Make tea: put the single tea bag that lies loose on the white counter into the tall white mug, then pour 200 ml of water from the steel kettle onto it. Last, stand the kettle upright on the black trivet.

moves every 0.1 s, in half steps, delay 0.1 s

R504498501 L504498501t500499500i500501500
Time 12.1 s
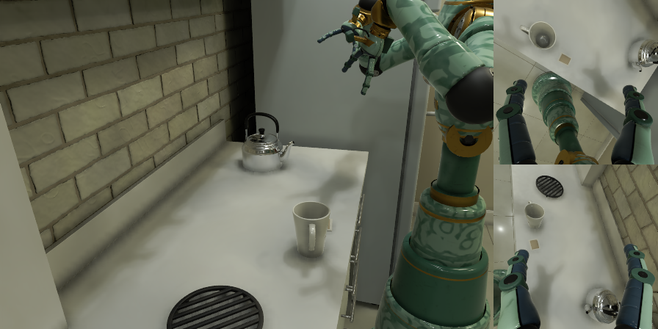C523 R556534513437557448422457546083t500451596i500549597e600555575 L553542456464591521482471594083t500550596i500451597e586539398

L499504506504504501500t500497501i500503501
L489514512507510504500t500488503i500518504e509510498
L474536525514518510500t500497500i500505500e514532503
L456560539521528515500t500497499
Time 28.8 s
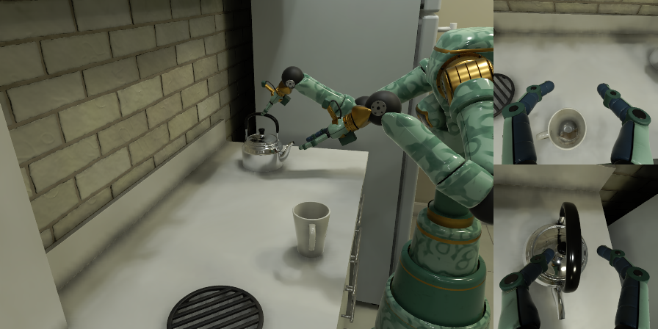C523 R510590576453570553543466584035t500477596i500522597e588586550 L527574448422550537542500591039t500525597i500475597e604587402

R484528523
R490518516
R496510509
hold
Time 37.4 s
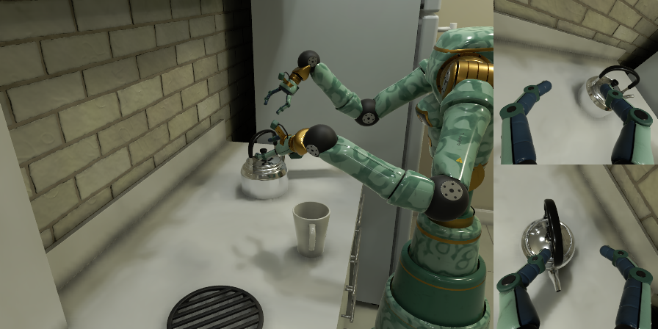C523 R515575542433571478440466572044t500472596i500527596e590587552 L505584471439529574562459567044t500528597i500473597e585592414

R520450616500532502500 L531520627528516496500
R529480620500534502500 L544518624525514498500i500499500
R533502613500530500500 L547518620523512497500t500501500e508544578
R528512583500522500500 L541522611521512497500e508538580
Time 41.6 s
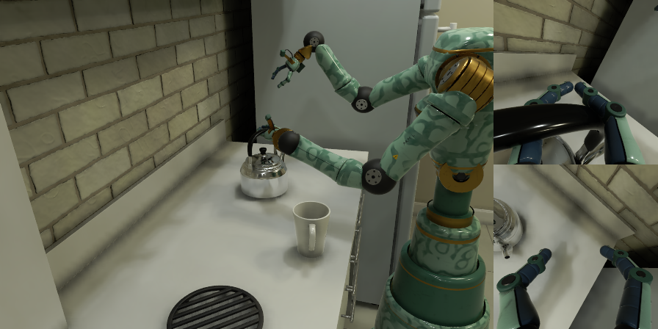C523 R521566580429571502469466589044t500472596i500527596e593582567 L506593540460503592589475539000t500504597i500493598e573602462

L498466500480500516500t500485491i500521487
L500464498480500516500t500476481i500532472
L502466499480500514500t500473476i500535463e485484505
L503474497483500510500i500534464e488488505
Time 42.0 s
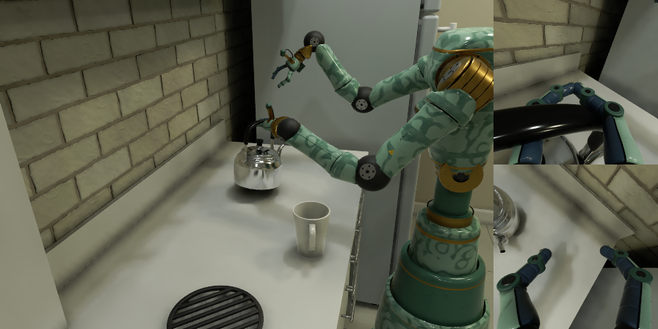C523 R521566580429571503470466589044t500472596i500527596e593582567 L506588541460511591591491541000t500501596i500496596e569599460

L502482499488500507500i500534465e489488504
L502490499491500504500
L502492499t500475478
hold
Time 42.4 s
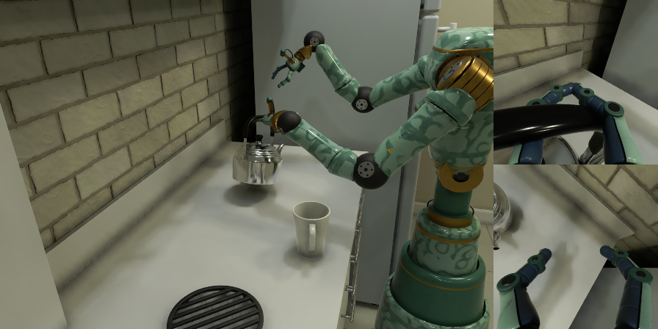C523 R521566579429571503470466589044t500472596i500527596e593582567 L506585540459515590591496542000t500500595i500496596e568598460

hold
L502496499495500503500i500535464
hold
Lt500477480i500535463
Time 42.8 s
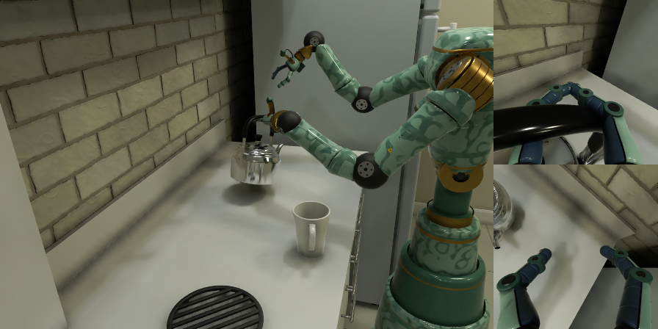C523 R521566580429571503470466589044t500472596i500527596e593582567 L506585541459514590591497542000t500498594i500495597e568598460

hold
hold
hold
hold
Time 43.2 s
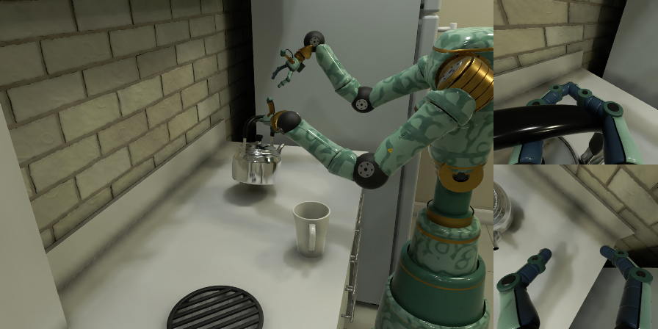C523 R521566580429571503470466589044t500472596i500527596e593582567 L506585541459514590591497542000t500498593i500495597e568598460

hold
hold
hold
hold
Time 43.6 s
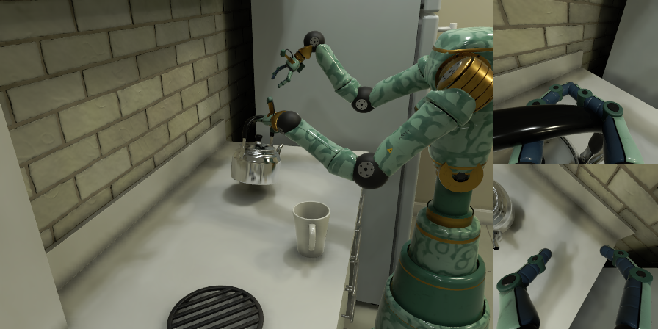C523 R521566580429571503470466589044t500472596i500527596e593582567 L506585541459514590591497542000t500498593i500495597e568598460

hold
hold
hold
hold
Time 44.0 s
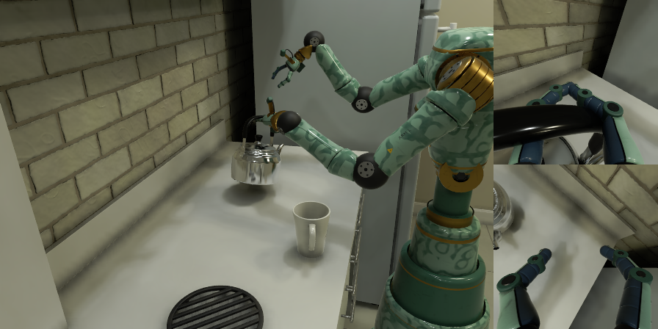C523 R521566580429571503470466589044t500472596i500527596e593582567 L506585541459514590591497542000t500498593i500495597e568598460

hold
hold
hold
hold
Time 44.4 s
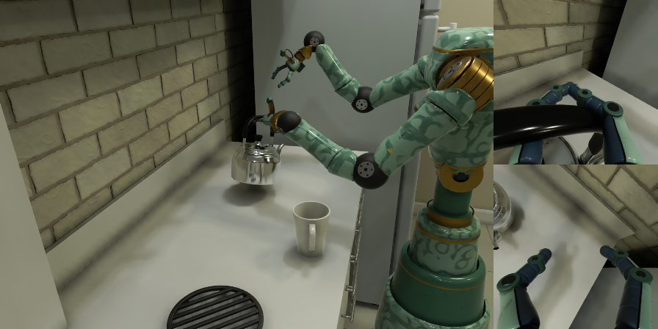C523 R521566580429571503470466589044t500472596i500527596e593582567 L506585541459514590591497542000t500498593i500495597e568598460

hold
hold
hold
hold
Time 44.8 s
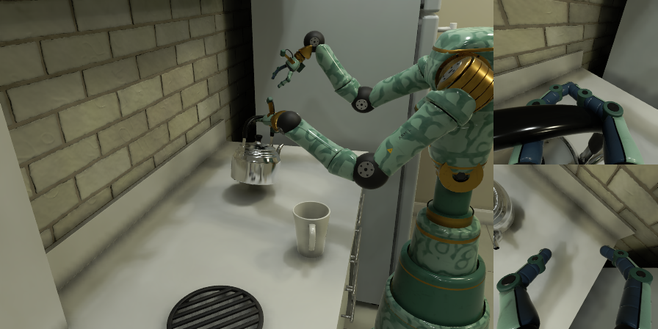C523 R521566580429571503470466589044t500472596i500527596e593582567 L506585541459514590591497542000t500498593i500495597e568598460

hold
hold
hold
hold
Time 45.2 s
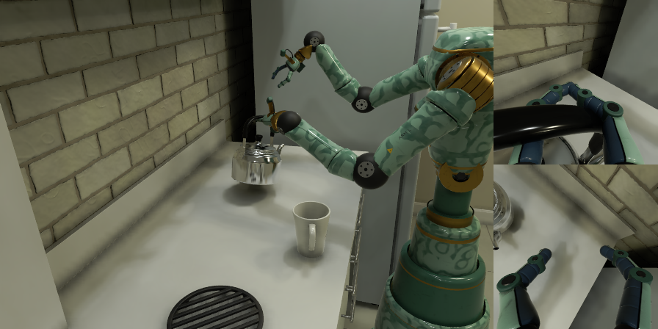C523 R521566580429571503470466589044t500472596i500527596e593582567 L506585541459514590591497542000t500498593i500495597e568598460

hold
hold
hold
hold
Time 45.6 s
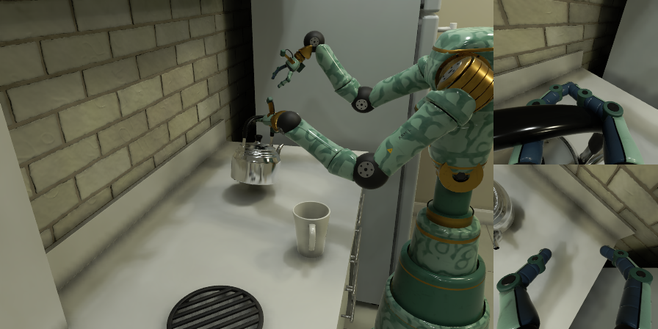C523 R521566580429571503470466589044t500472596i500527596e593582567 L506585541459514590591497542000t500498593i500495597e568598460

hold
hold
hold
hold
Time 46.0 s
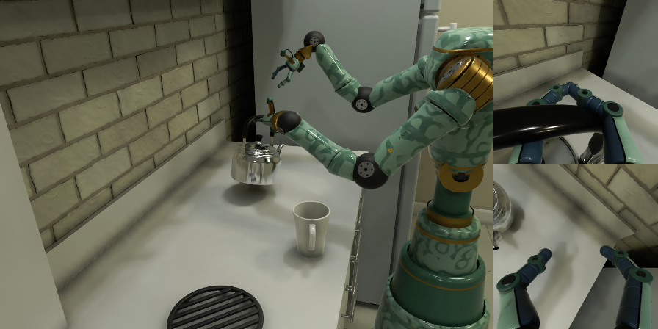C523 R521566580429571503470466589044t500472596i500527596e593582567 L506585541459514590591497542000t500498593i500495597e568598460

hold
hold
hold
hold
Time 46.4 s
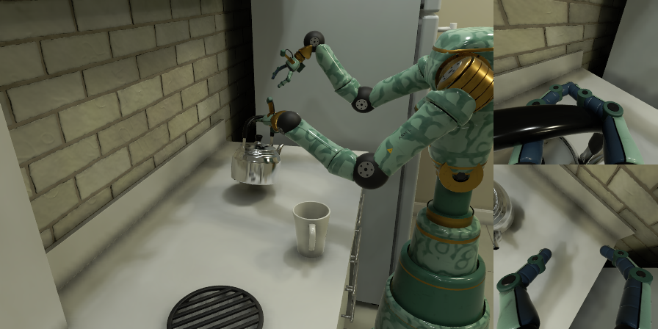C523 R521566580429571503470466589044t500472596i500527596e593582567 L506585541459514590591497542000t500498593i500495597e568598460

hold
hold
hold
hold
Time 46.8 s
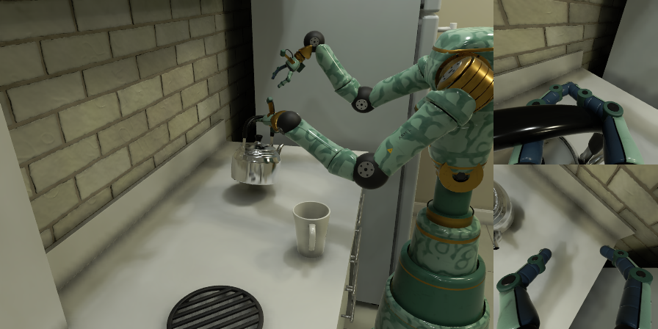C523 R521566580429571503470466589044t500472596i500527596e593582567 L506585541459514590591497542000t500498593i500495597e568598460

hold
hold
hold
hold
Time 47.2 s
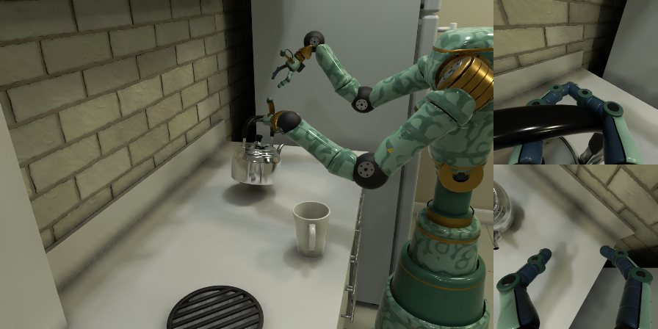C523 R521566580429571503470466589044t500472596i500527596e593582567 L506585541459514590591497542000t500498593i500495597e568598460

hold
hold
hold
hold
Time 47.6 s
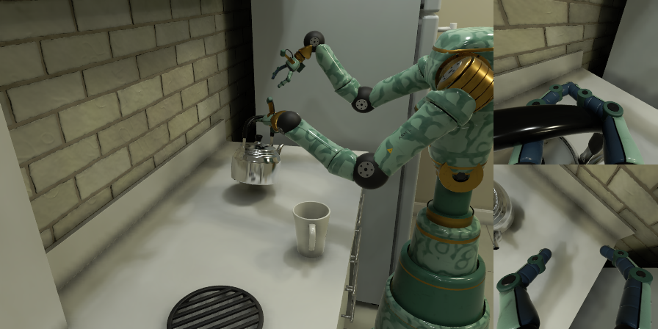C523 R521566580429571503470466589044t500472596i500527596e593582567 L506585541459514590591497542000t500498593i500495597e568598460

hold
hold
hold
hold
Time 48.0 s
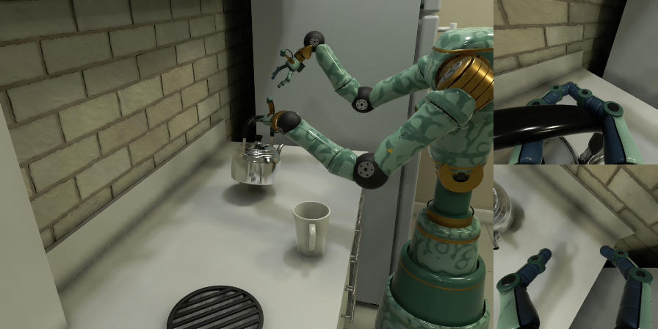C523 R521566580429571503470466589044t500472596i500527596e593582567 L506585541459514590591497542000t500498593i500495597e568598460

hold
hold
hold
hold
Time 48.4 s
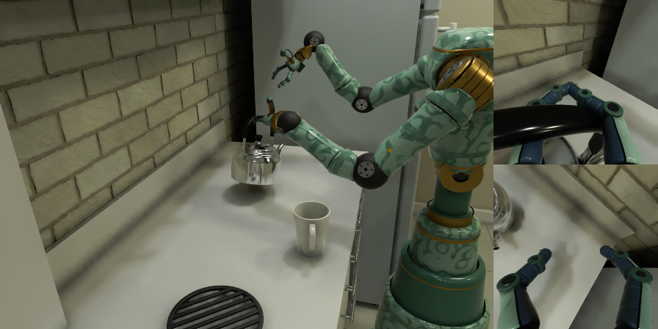C523 R521566580429571503470466589044t500472596i500527596e593582567 L506585541459514590591497542000t500498593i500495597e568598460

hold
hold
hold
L504492493
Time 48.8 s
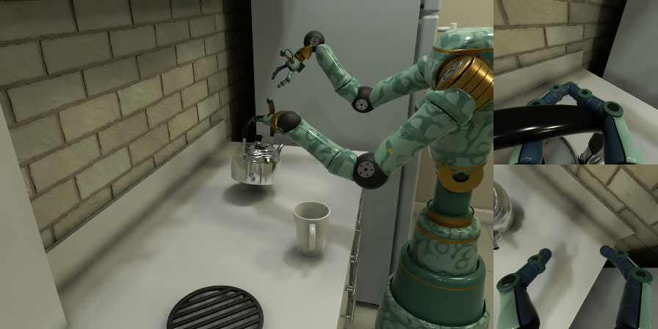C523 R521566580429571503470466589044t500472596i500527596e593582567 L506585541459514590591497542000t500498593i500495597e568598460

L503490486
L502486476
L500484465494498501500
L498482450494496501500
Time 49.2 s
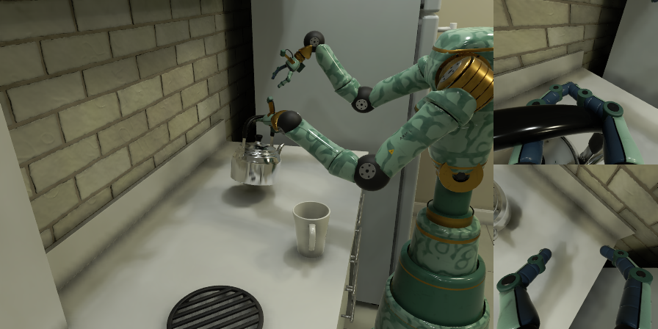C523 R521566580429571502470466589044t500472596i500527596e593582567 L506584537459514590591497542000t500498593i500495597e568598458

L494480439
L488480429496498501500
L480480421493496502500
L473482413493496502500
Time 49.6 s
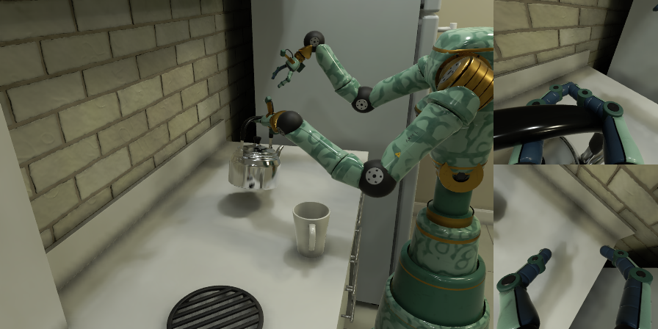C523 R521566579429571502470466589044t500472596i500527596e593582567 L503581523457515589590496544000t500498593i500495597e568597449

L468484410
L467486408495498503500e498484465
L471486405e502486467
L480488405493498502500e503484460
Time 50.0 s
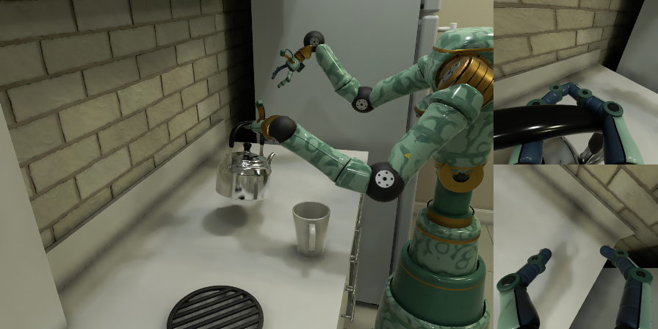C523 R521566579429571503469466589044t500472596i500527596e593582567 L496579503455515588589497546000t500498593i500495597e568594438

L488488403e506482456
L497486401494498501500e511484455
L503486402e513482454
L507488403493498502500e517484455
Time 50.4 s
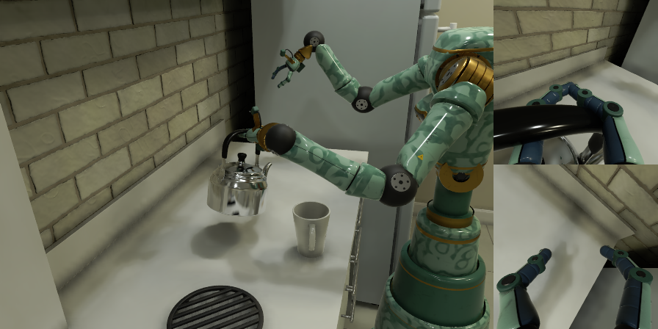C523 R521566579429571503469466589044t500472596i500527596e593582567 L493577482454516587588498547000t500498593i500495597e571592429

L511488402e518484457
L515488403496498501500e520484460
L517488403496498501500e519482461
L519490404e517480465
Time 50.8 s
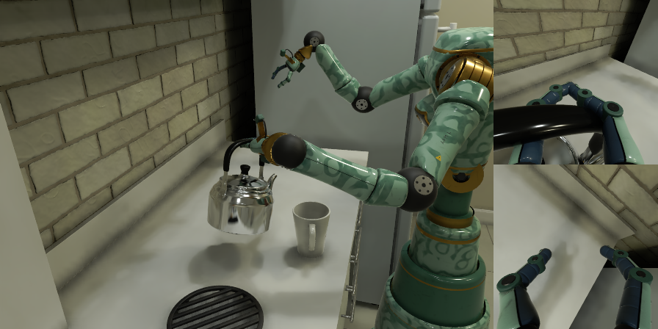C523 R521566579429571503469466589044t500472596i500527596e593582567 L495576460452516586587498549000t500498593i500495597e576589419

L519490404493500502500e514478468
L517488403493498502500e511474470
L519488404e509472471
L527488412493498502500e513476472
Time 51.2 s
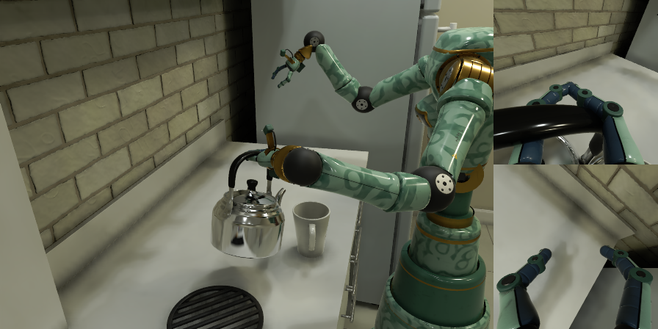C523 R521566579429571503469466589044t500472596i500527596e593582567 L498575438451516586587499550000t500498593i500495597e580586412

L536492428491498504500e519482474
L540494470491500504500e527498482
L541498510489500504500e531512489
L533498524491500504500e528514494
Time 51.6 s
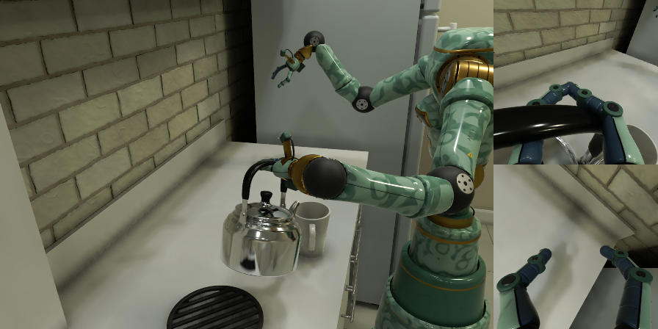C523 R521566579429571503469466589044t500472596i500527596e593582567 L505575427450517585586502550000t500497593i500495597e585584407

L524496522493500504500e517508498
L515496516493500502500e508504500
L508496508e502498499
L505494503e499496498
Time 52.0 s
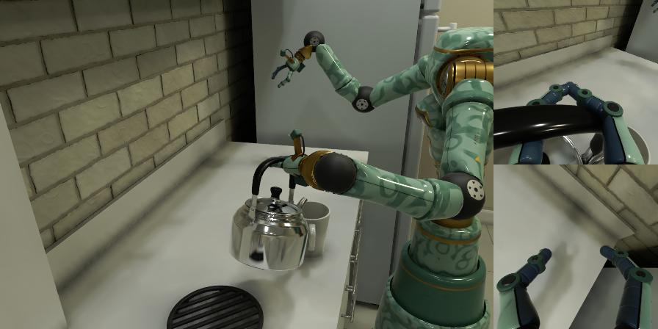C523 R521566579429571503470466589044t500472596i500527596e593582567 L509575431450518584586504551000t500498593i500495597e590587407

Le499494498
hold
hold
hold
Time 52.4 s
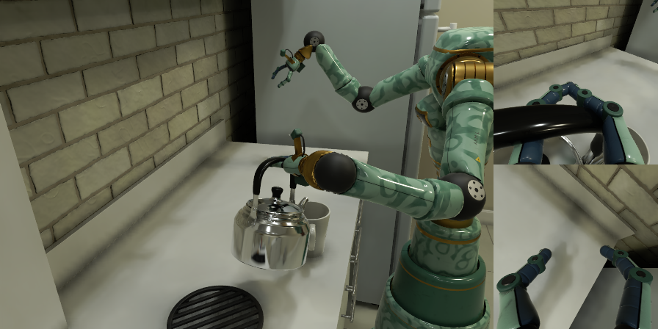C523 R521566579429571503469466589044t500472596i500527596e593582567 L509575431450518584586504551000t500498593i500495597e591587406

hold
L503494503
L505494505
hold
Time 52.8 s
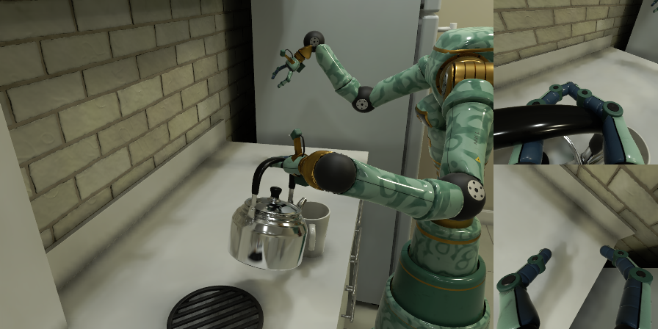C523 R521566579429571503469466589044t500472596i500527596e593582567 L509575431450518584586504551000t500497593i500495597e590587407

hold
hold
R504498501
hold
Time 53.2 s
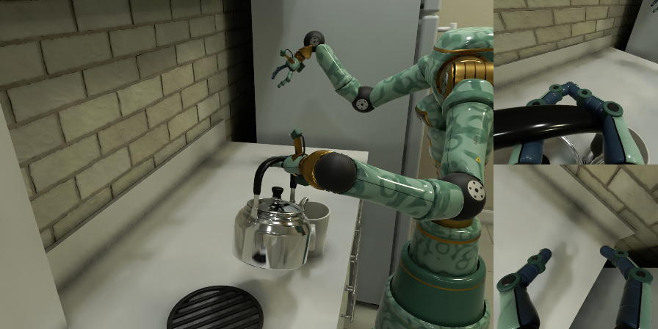C523 R521566579429571503470466589044t500472596i500527596e593582567 L509575431450518584586504551000t500497593i500495597e591587407

hold
hold
hold
hold
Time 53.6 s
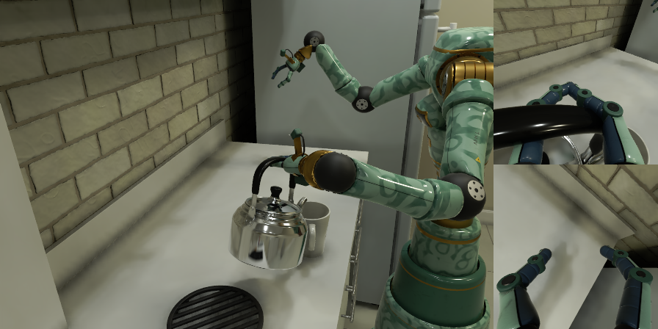C523 R521566579429571503470466589044t500472596i500527596e593582567 L509575432450518584586504550000t500497593i500495597e591587407

hold
hold
hold
hold
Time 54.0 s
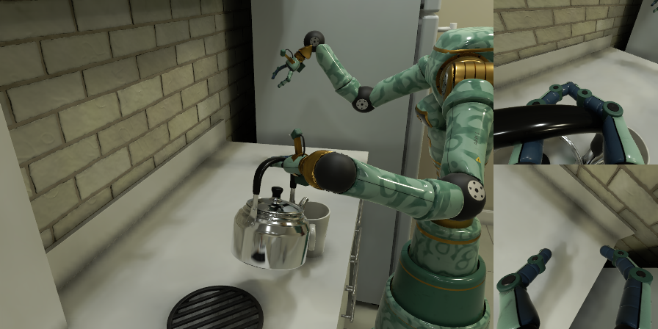C523 R521566579429571503470466589044t500472596i500527596e593582567 L509575431450518584586504551000t500497593i500495597e591587407

hold
hold
hold
hold
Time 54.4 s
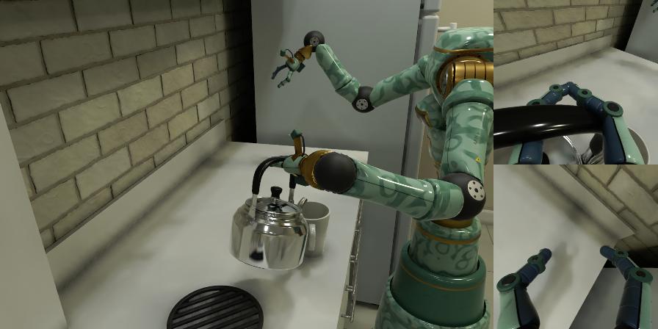C523 R521566579429571503470466589044t500472596i500527596e593582567 L509575432450518584586504550000t500497593i500495597e591587407

hold
hold
hold
hold
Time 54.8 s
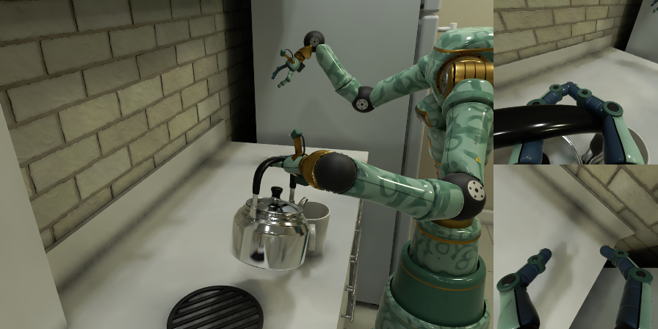C523 R521566579429571503470466589044t500472596i500527596e593582567 L509575431450518584586504551000t500497593i500495597e591587407

hold
hold
hold
hold
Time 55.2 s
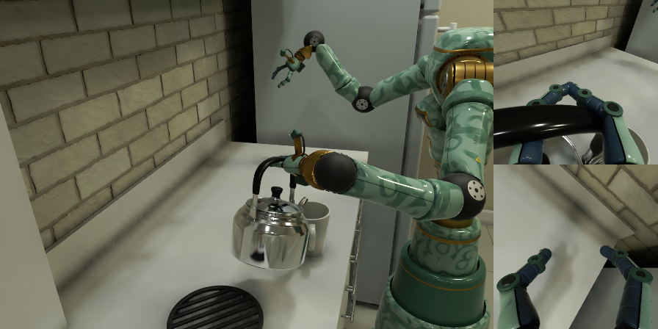C523 R521566579429571503470466589044t500472596i500527596e593582567 L509575432450518584586504550000t500497593i500495597e591587407

hold
hold
hold
hold
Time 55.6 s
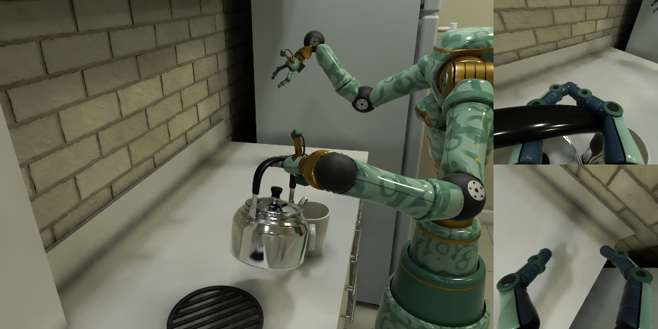C523 R521566579429571503470466589044t500472596i500527596e593582567 L509575432450518584586504551000t500497593i500495597e591587407

hold
hold
hold
hold
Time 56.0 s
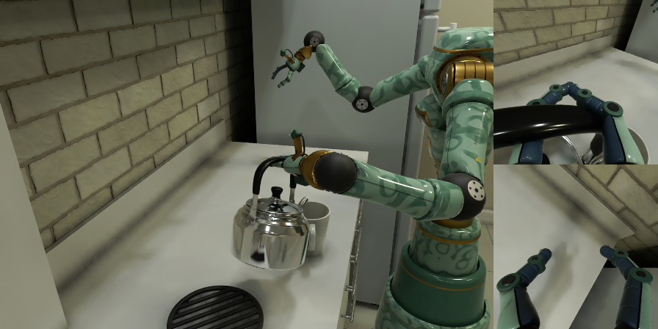C523 R521566579429571503470466589044t500472596i500527596e593582567 L509575431450518584586504551000t500497593i500495597e591587407

hold
hold
hold
hold
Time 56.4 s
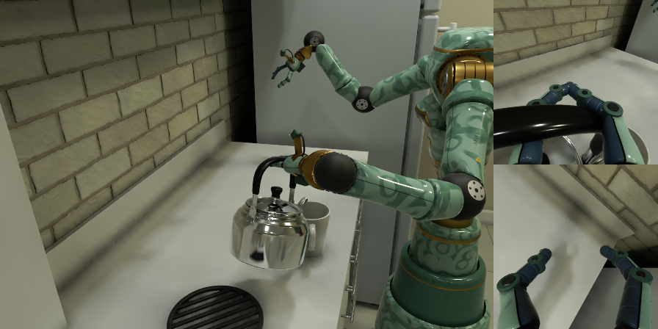C523 R521566579429571503470466589044t500472596i500527596e593582567 L509575432450518584586504551000t500497593i500495597e591587407

hold
hold
hold
hold
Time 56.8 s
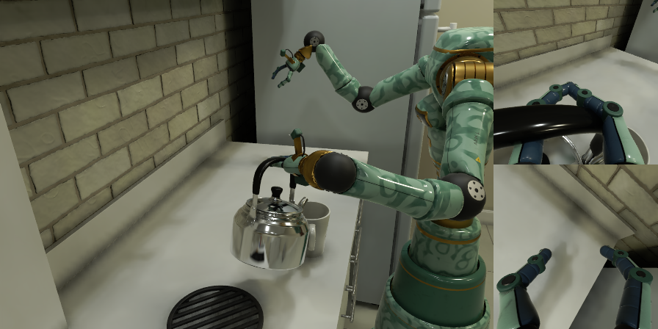C523 R521566579429571503470466589044t500472596i500527596e593582567 L509575432450518584586504551000t500497593i500495597e591587407

hold
hold
hold
hold
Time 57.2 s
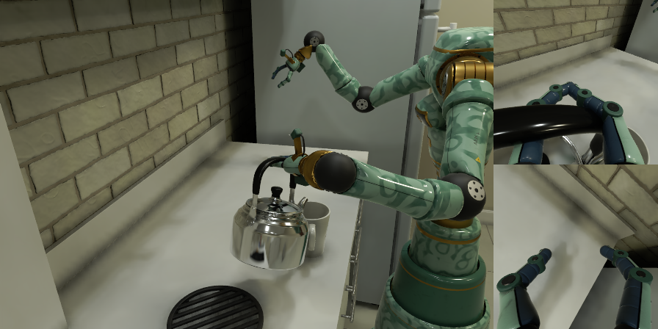C523 R521566579429571503470466589044t500472596i500527596e593582567 L509575432450518584586504551000t500497593i500495597e591587407

hold
hold
hold
hold
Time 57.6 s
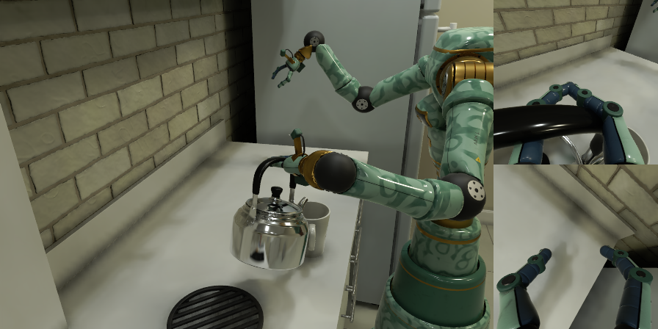C523 R521566579429571503470466589044t500472596i500527596e593582567 L509575432450518584586504551000t500497593i500495597e591587407

hold
hold
hold
hold
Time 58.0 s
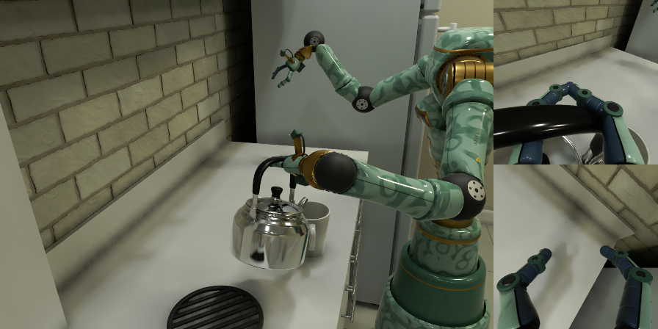C523 R521566579429571503470466589044t500472596i500527596e593582567 L509575432450518584586504551000t500497593i500495597e591587407

hold
hold
hold
hold
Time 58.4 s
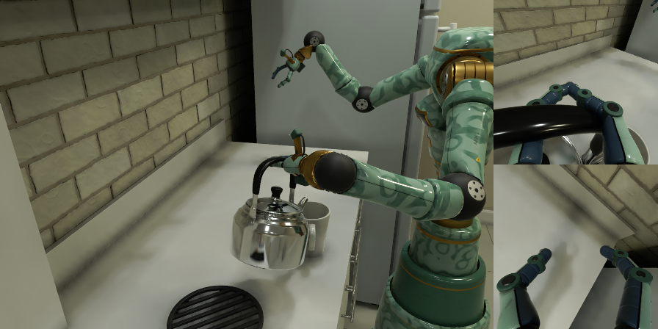C523 R521566579429571503470466589044t500472596i500527596e593582567 L509575432450518584586504551000t500497593i500495597e591587407

hold
hold
hold
hold
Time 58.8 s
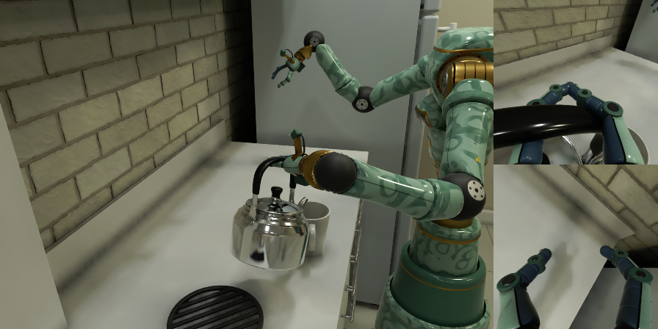C523 R521566579429571503470466589044t500472596i500527596e593582567 L509575432450518584586504551000t500497593i500495597e591587407

hold
hold
hold
L507492504491500504500
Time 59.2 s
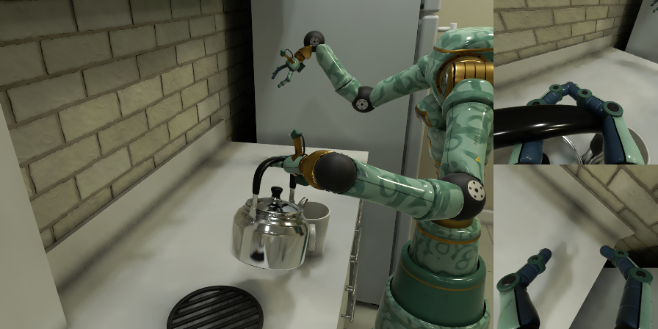C523 R521566579429571503470466589044t500472596i500527596e593582567 L509575432450518584586504551000t500497593i500495597e591587407

L510492509488500505500
L512492511486500509500
L513492513483500510500
L515492516483500512500
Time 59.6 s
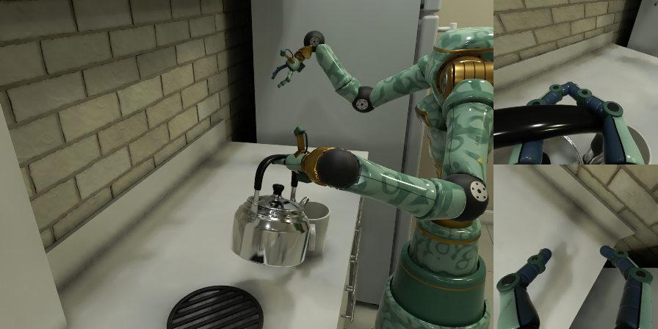C523 R521566579429571503470466589044t500472596i500527596e593582567 L511575433449520583586510550000t500498593i500495597e592588406

L517494516481500512500
L515492514481500512500
L515494514481500512500
L515494516481500512500
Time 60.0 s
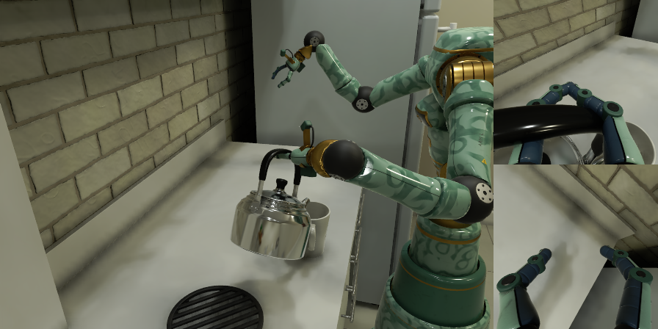C523 R521566579429571503470466589044t500472596i500527596e593582567 L513575436447524581585521549000t500498593i500495597e594589406

L517494516481500510500
L517494516481500512500
L515496516483500512500
L513496513483500510500
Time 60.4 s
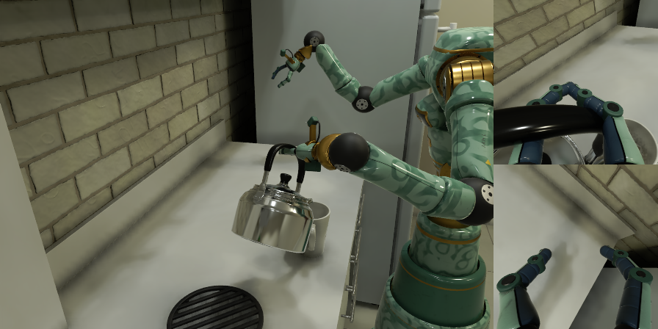C523 R521566579429571503470466589044t500472596i500527596e593582567 L516575440445528579583532546000t500498593i500495597e597590406

L514496512483500510500
L510494509486500509500
L509496506488500505500
hold
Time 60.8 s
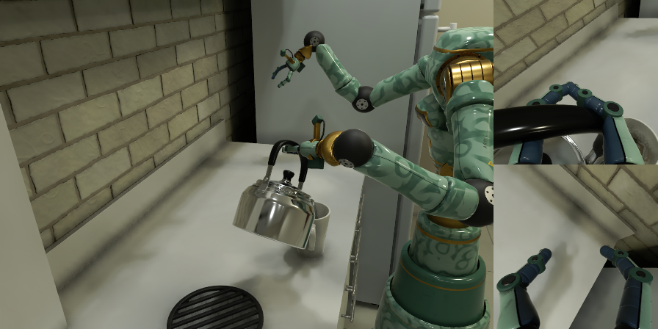C523 R521566579429571503470466589044t500472596i500527596e593582567 L517576442444530577581538544000t500498593i500495597e599590406

L504494501491500504500
hold
hold
hold
